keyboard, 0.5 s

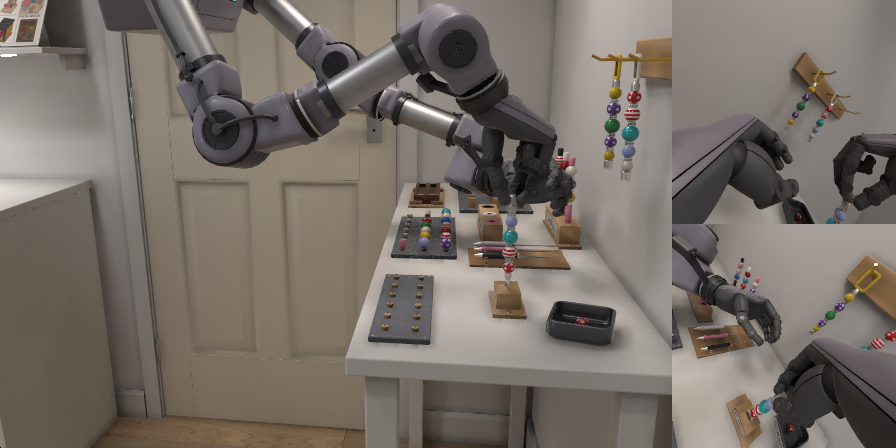R 229 179 820, -1 100 0, 93 1 36, 3, tips 14 37 124, 21 54 125, 5 56 126, -12 42 57, -28 39 52. L 296 196 917, -17 19 -97, -93 29 22, 21, tips 15 -29 125, 22 -65 126, 5 -65 125, -12 -65 122, -32 -65 109. Base. Camera 338, -1 25 97, 100 2 0

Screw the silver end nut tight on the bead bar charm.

R> d1 e60 x3 middle 0 -1 -1 ring 0 1 -1 L> x1
